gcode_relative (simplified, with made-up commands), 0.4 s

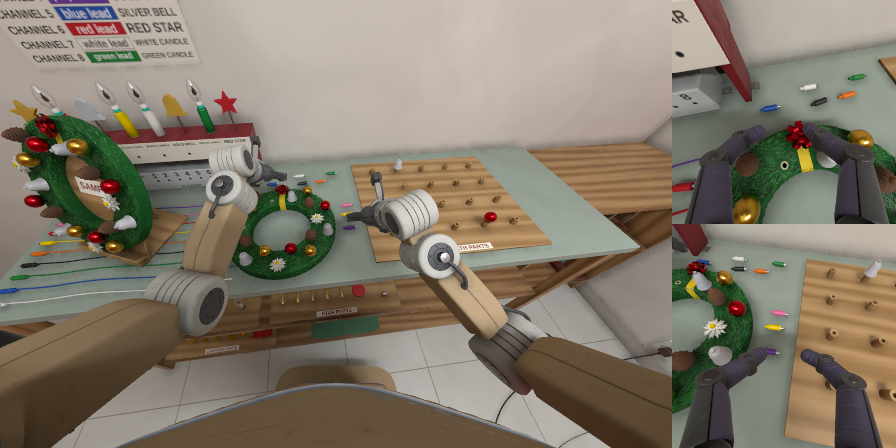R 505 -77 100, 67 17 -72, 25 -97 1, 38, tips 0 -28 146, 0 27 146. L 652 204 97, 69 -4 -72, -5 -100 0, 44, tips 0 31 146, 0 -30 146. Base. Head 0 50. Camera 100 3 541, 64 0 -77, 0 -100 0

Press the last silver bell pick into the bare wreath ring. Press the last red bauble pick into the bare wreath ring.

T1 G91 G1 X-0.1 Y-0.1 Z0.1 A0.2 B0.1 C0.0 S38.5
T2 G91 G1 X-0.1 Y0.0 Z0.1 A0.2 B0.1 C0.0 S44.6
M100 (base) 53.3 -97.6 -10.7
